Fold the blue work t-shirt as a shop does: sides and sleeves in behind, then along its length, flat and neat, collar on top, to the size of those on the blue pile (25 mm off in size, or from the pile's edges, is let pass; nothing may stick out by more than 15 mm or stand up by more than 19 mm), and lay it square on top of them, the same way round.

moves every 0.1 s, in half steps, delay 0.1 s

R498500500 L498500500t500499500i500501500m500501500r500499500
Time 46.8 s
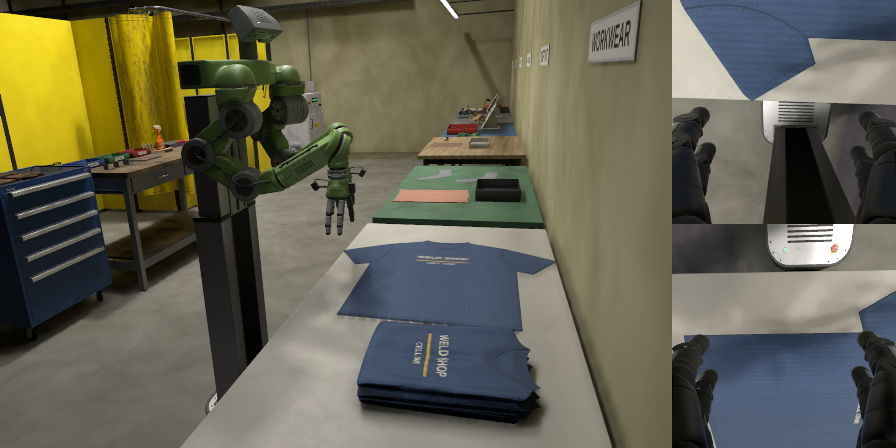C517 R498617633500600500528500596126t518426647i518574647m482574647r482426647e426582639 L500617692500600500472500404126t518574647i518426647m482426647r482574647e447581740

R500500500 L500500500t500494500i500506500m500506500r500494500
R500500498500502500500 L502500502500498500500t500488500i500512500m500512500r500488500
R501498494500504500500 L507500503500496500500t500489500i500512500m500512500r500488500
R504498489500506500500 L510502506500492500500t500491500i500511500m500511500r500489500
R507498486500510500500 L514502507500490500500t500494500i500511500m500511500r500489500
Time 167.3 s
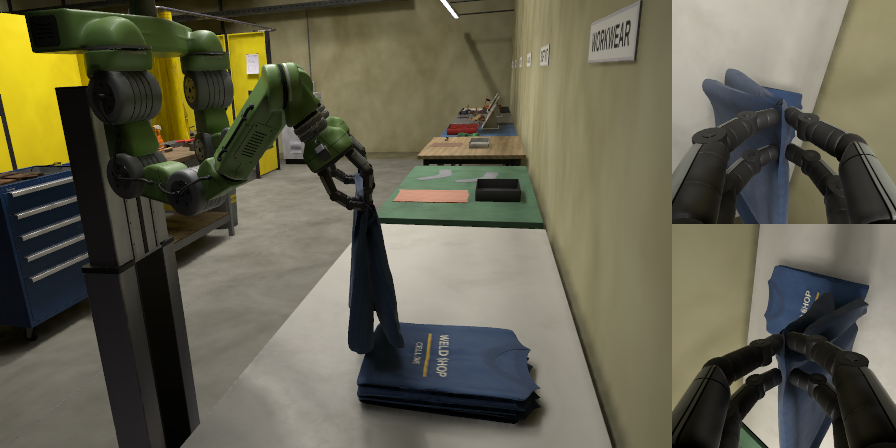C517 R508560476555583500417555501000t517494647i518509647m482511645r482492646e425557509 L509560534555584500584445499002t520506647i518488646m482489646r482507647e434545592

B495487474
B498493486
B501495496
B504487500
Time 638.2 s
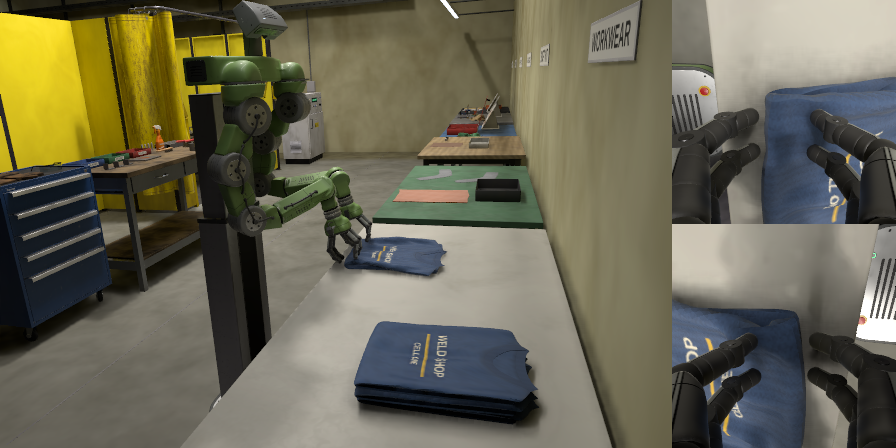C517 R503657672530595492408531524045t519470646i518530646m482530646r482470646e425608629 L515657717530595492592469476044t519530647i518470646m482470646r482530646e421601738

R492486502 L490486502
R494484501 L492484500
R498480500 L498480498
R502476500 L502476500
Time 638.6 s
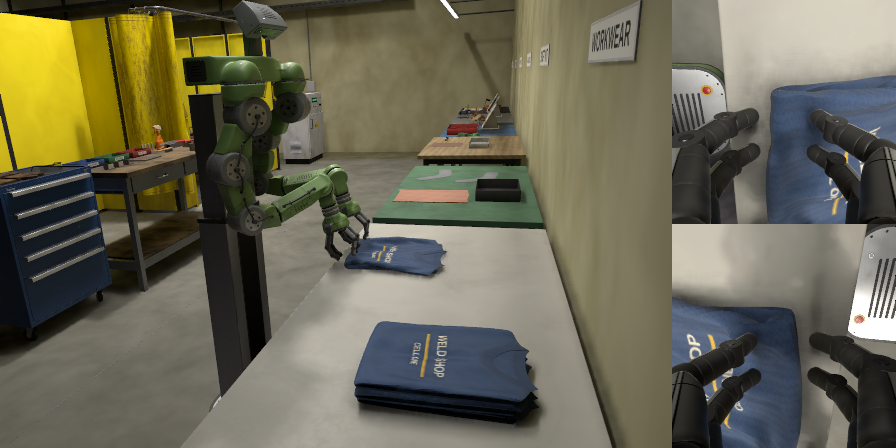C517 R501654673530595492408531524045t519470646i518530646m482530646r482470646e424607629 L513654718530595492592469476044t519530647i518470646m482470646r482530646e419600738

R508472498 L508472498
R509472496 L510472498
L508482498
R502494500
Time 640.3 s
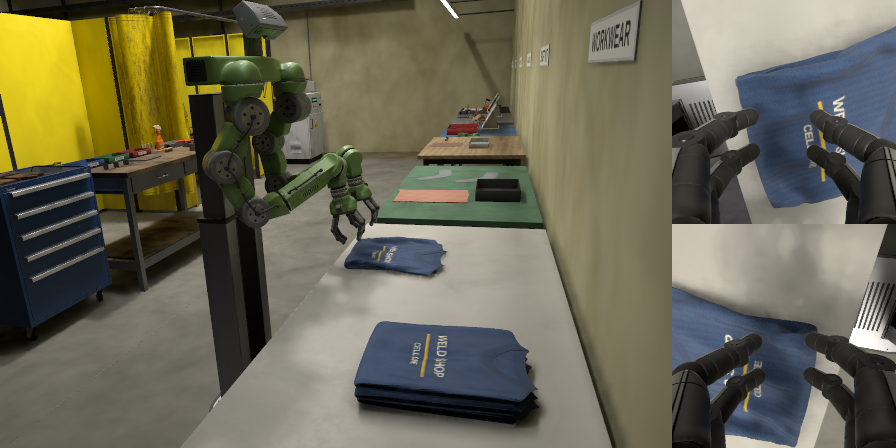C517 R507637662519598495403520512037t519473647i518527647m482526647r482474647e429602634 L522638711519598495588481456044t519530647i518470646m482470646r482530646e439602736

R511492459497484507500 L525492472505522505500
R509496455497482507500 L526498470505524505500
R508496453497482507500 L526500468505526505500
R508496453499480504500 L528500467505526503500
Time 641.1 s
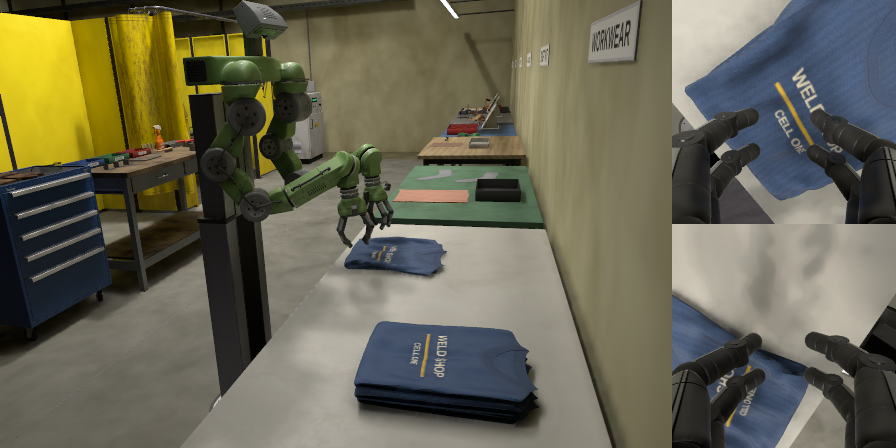C517 R511634642511599497402510484038t519473647i518527647m482527647r482474647e432597635 L533637697510599498567492426044t519530647i518470646m482470646r482530646e460600729

R505496450499478504500 L526500461502528502500
R507496449499478504500 L526500460502528502500
R508498451498478502500 L526500461502528502500
R508498451497480503500 L524500460502528502500
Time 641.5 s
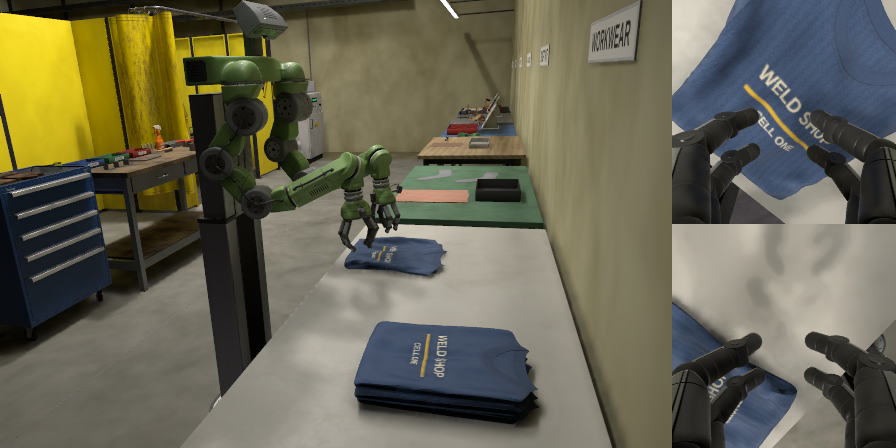C517 R513634631508600499405507468038t519473647i518527647m482527647r482474647e434595635 L539637689508600499550495414044t519530647i518470646m482470646r482530646e469599725

R506498454497480503500 L524500460502526502500
R506498454498480502500 L524500460500526502500
R507498456498480502500 L522500460500526502500
R509498459498480502500 L520502459500524502500
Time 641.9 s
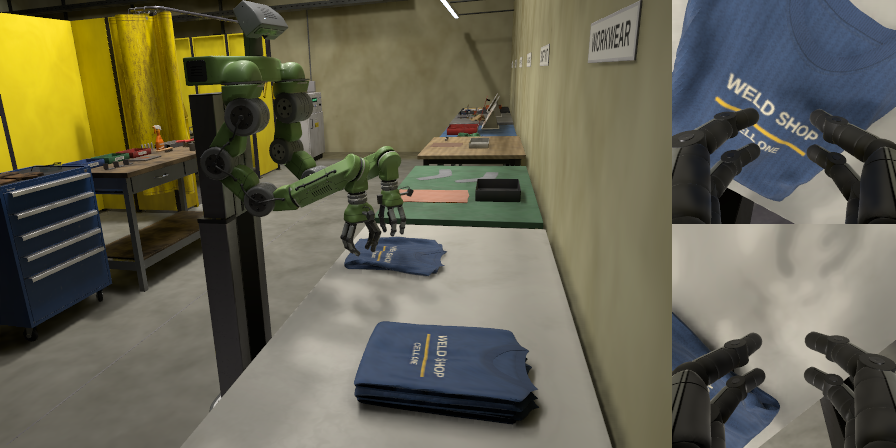C517 R514634621506600499411504454038t519473647i518527647m482527647r482474647e437593634 L545638680505600499532497405044t519530647i518470646m482470646r482530646e477597719

R510500461498482502500 L520502459500524502500
R510500461500482502500 L519502457500524500500
R508500463500484502500 L521502454500522500500
R508500463498484502500 L518504453500522500500
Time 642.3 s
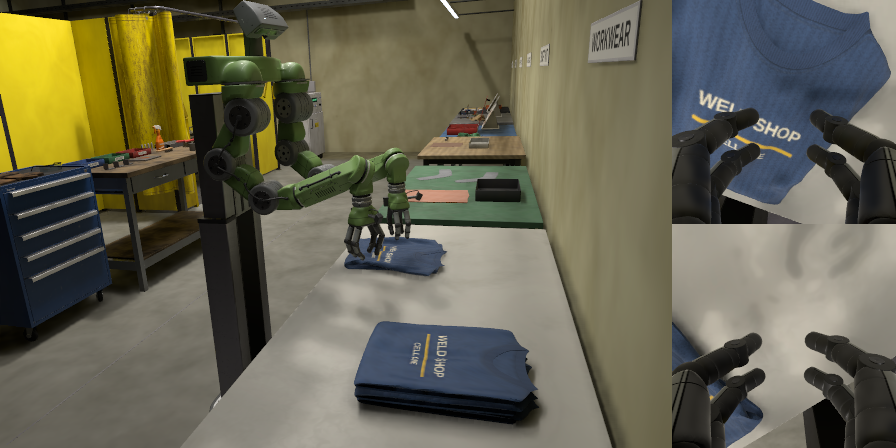C517 R517634613504600500418503442038t519473647i518527647m482527647r482474647e442591632 L549638671504600499515499401044t519530647i518470646m482470646r482530646e483594713

R511500465498484500500 L518506451500522502500
R511500465498484500500 L516508451500522502500
R509500467500484502500 L516506451500522500500
R511500467500484502500 L516508451500522500500
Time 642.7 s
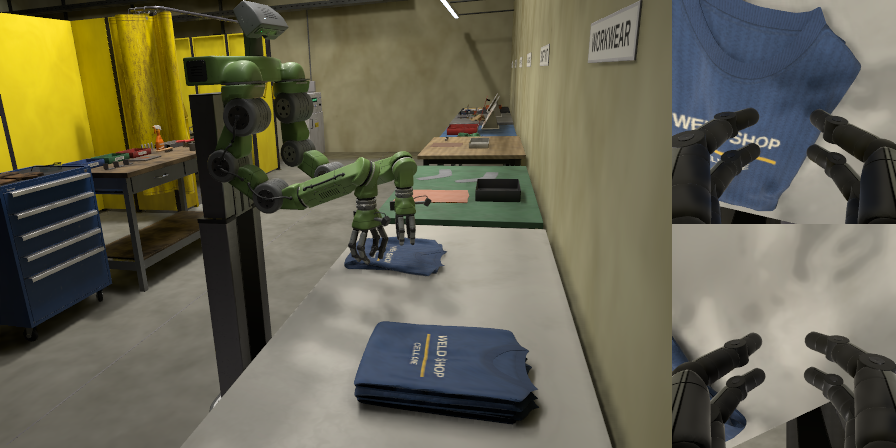C517 R519635605502600499426501433038t519473647i518527647m482527647r482474647e446590630 L553640660502600500499500400044t519530647i518470646m482470646r482530646e490591706

R511500467500484502500 L516510451498522502500
R511500467498484502500 L515512456498522502500
R512500469498482500500 L513512458500522500500
R512500469498482500500 L512514461500522500500
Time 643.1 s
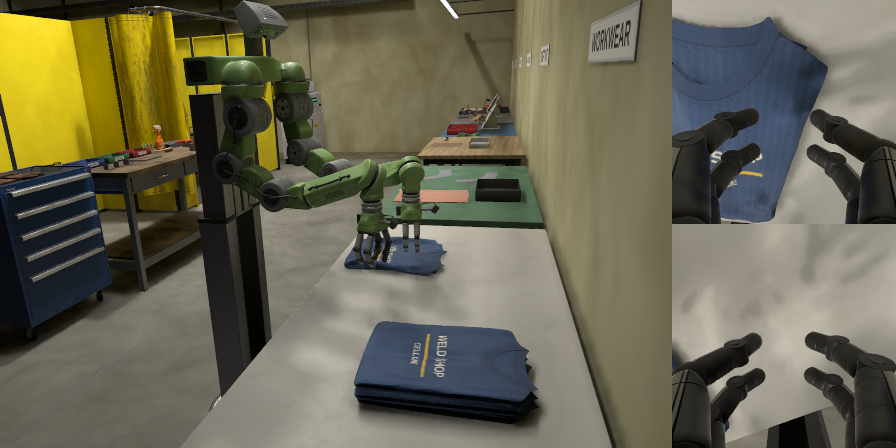C517 R522635598501600500434500425038t519473647i518527647m482527647r482473647e451588627 L557643650500600500483500401044t519530647i518470646m482470646r482530646e496588699

R512500471500482500500 L509514465500520500500
R513498475500482500500 L506516472500518500500
R510498479500482500500 L506518480498514500500
R507496486500486500500 L503518487498510498500
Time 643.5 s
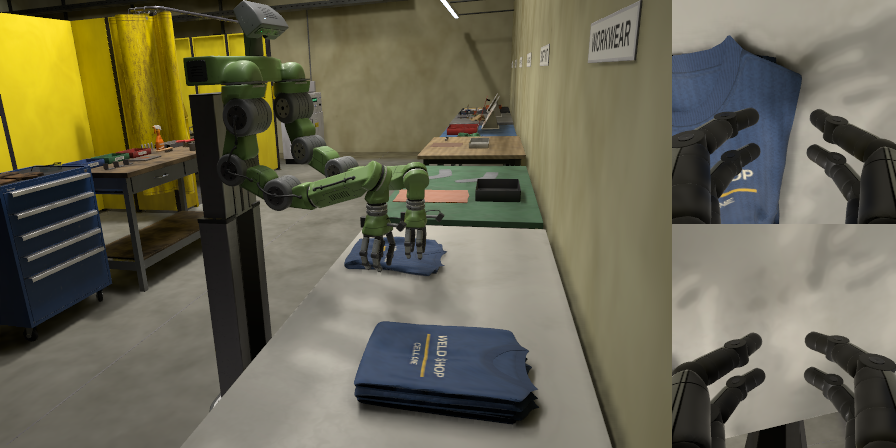C517 R525635591500600500445500416038t519473647i518527647m482527647r482474647e455586624 L559647643500600501469501405044t519530647i518470646m482470646r482530646e500584693

R505498493498492500500 L501512494498506498500
R502498498498496500500 L500506498500504500500
R498498500 L500502500500502500500
R498498500500498498500
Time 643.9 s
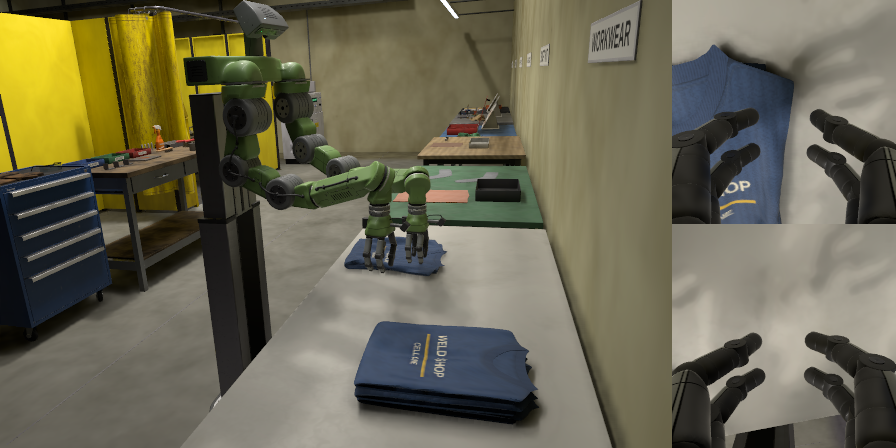C517 R526635590500600500450500413038t519473647i518527647m482527647r482473647e457585623 L560649641500600501465501406044t519530647i518470646m482470646r482530646e502584692

hold
R498498502500500500500
R498498502
hold
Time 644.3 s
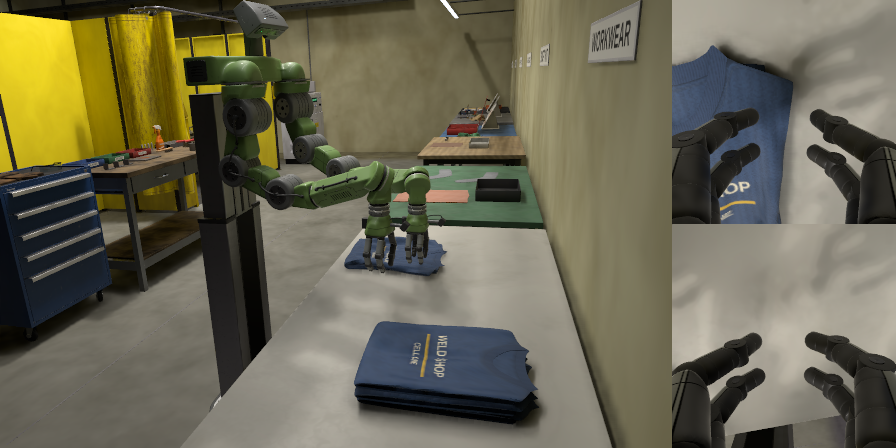C517 R526635589500600500451500413038t519473647i518527647m482527647r482473647e457586623 L560649641500600501465501406044t519530647i518470646m482470646r482530646e502584692

hold
hold
R497498505 L497498505
hold
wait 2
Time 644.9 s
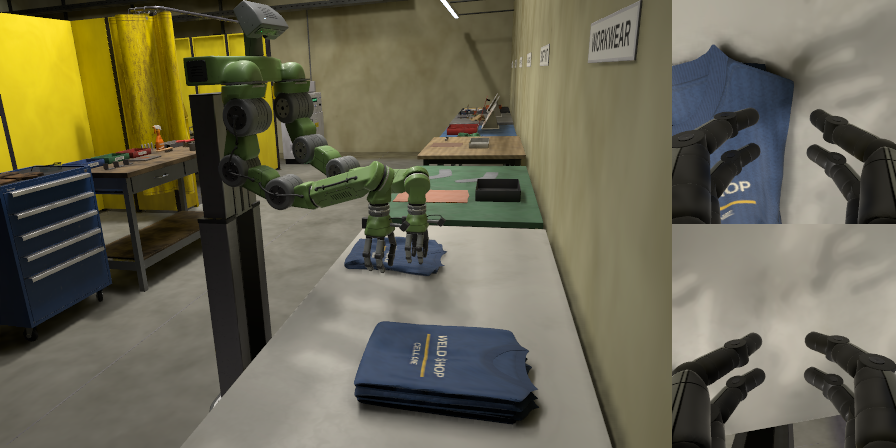C517 R526635590500600500451500413038t519473647i518527647m482527647r482473647e457586623 L560649641500600501465500406044t519530647i518470646m482470646r482530646e501584692

L498498502502500500500t500499500i500501500m500501500
L500500502503502497500t500498500i500502500m500502500r500498500
L502502502507504496500t500491498i500512498m500512498r500488498
L502504500509504496500t500499500i500501500m500501500r500499500
L502506500513504495500t500492498i500510498m500510498r500490498
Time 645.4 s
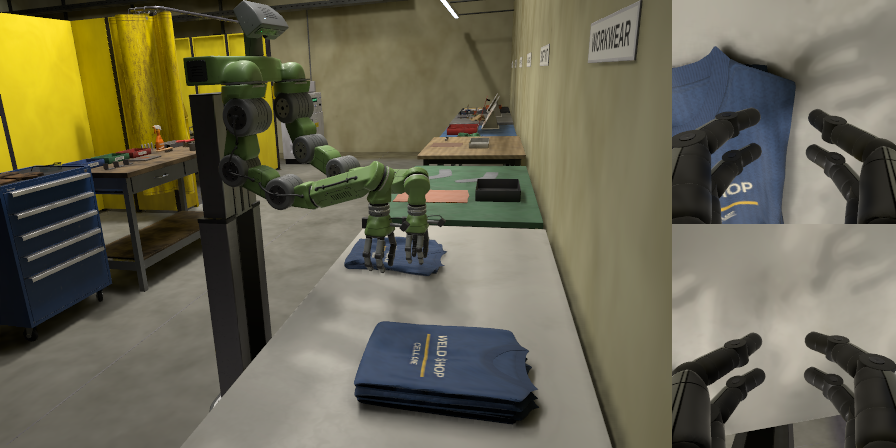C517 R526635590500600500451500413038t519473647i518527647m482527647r482473647e457586623 L560650641501600504464504407038t519527646i518473646m482473646r482528646e502583691

L502512500515504493500t500502501i500497501m500497501r500503501
L504514499515504493500i500497501
L502516500513504493500t500504501
L502518502511502494500
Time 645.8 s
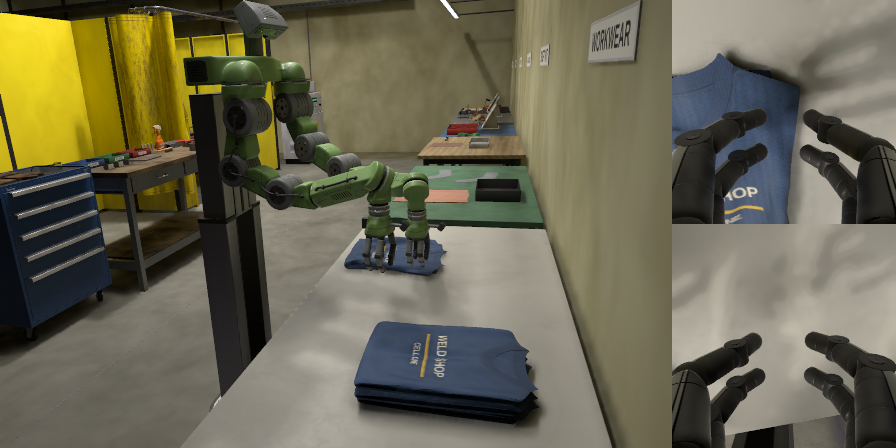C517 R526635590500600500451500413038t519473647i518527647m482527647r482473647e457586623 L561652641506599514461515409033t519525646i518476646m482476646r482525646e503581686

L501520504509502496500
L498520502507502496500
L497520503505500497500
L497520503503500497500
